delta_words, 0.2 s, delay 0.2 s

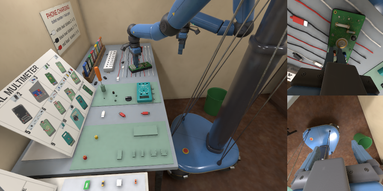R 255 410 975, 0 100 0, 36 0 93, 94. L -73 473 911, 0 100 0, 42 0 -91, 13. Base. Camera 509, -3 65 76, 100 4 0

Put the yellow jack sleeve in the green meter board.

R right 0 L left 1 up 4 tipaway 0 B500500500
